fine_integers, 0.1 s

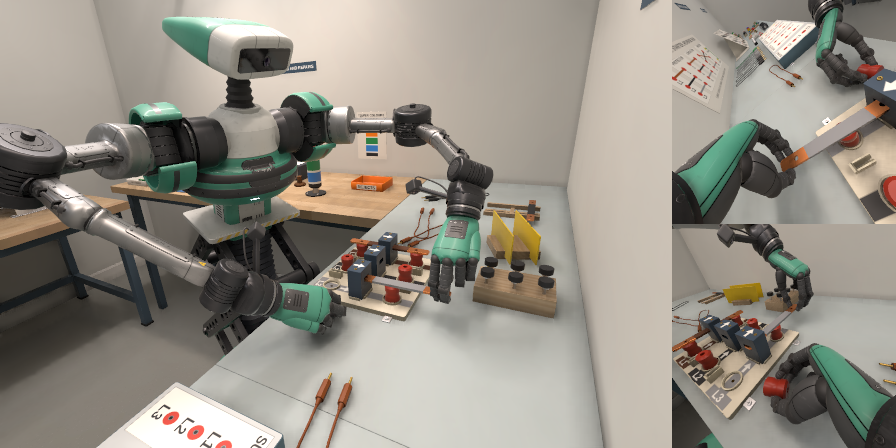R 446 -87 820, -41 57 -72, 81 58 -1, 24, tips 15 27 124, 24 65 126, 6 66 126, -10 41 65, -22 39 59. L 613 69 856, 1 0 -100, -34 94 0, 16, tips 15 -32 124, 24 -62 125, 6 -62 125, -10 -43 56, -22 -41 51. Base. Camera 920 -438 1216, -71 60 -36, 66 75 -6
44597,-8713,81952,-11063,-21457,-4423,2425,1493,2669,12446,2400,6539,12584,647,6649,12565,-960,4079,6514,-2151,3941,5875,61316,6901,85587,-5363,30894,23,1570,1502,-3175,12383,2401,-6243,12493,638,-6247,12493,-996,-4289,5622,-2175,-4141,5086,0,0,0

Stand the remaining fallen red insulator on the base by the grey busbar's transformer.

44518,-8716,82012,-11064,-21450,-4392,839,1609,4449,11887,2210,5580,12289,578,5857,12177,-960,4079,6214,-2049,3941,5613,61324,6889,85598,-5364,30895,28,74,1547,-4171,12087,2317,-5786,12310,606,-5781,12286,-1007,-4313,5612,-2136,-4141,5080,-5,-6,1
